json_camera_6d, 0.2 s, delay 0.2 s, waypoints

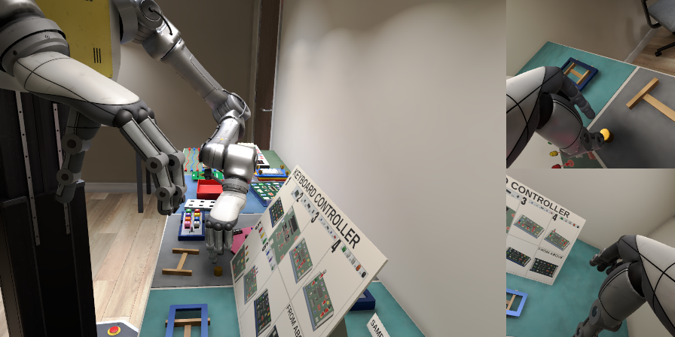R -145 26 370, -1 96 28, 99 5 -13, 104, tips 9 -10 133, 25 112 135, 7 113 135, -11 113 131. L -84 200 803, -7 97 24, 23 -22 95, 12, tips 15 -30 134, 16 -71 135, 7 -47 80, -11 -43 71. Base. Camera 480, 6 -96 -28
{"right": {"position": [-0.145, 0.026, 0.370], "rotation": [0.142, -0.275, 0.951, 0.990, 0.046, -0.134], "gripper": 0.104, "thumb": [0.009, -0.010, 0.133], "index": [0.025, 0.112, 0.135], "middle": [0.007, 0.113, 0.135], "ring": [-0.011, 0.113, 0.131]}, "left": {"position": [-0.084, 0.200, 0.803], "rotation": [-0.970, -0.120, 0.213, 0.235, -0.217, 0.948], "gripper": 0.012, "thumb": [0.015, -0.030, 0.134], "index": [0.016, -0.071, 0.135], "middle": [0.007, -0.047, 0.080], "ring": [-0.011, -0.043, 0.071]}, "base": [0.000, 0.000, 0.000]}

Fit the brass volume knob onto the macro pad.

{"right": {"position": [-0.144, 0.026, 0.370], "rotation": [0.143, -0.275, 0.951, 0.990, 0.038, -0.138], "gripper": 0.104, "thumb": [0.009, -0.010, 0.133], "index": [0.025, 0.112, 0.135], "middle": [0.007, 0.113, 0.135], "ring": [-0.011, 0.113, 0.131]}, "left": {"position": [-0.083, 0.221, 0.811], "rotation": [-0.969, -0.122, 0.217, 0.239, -0.218, 0.946], "gripper": 0.017, "thumb": [0.015, -0.027, 0.134], "index": [0.016, -0.074, 0.135], "middle": [0.007, -0.047, 0.080], "ring": [-0.011, -0.043, 0.072]}, "base": [0.000, 0.000, 0.000]}
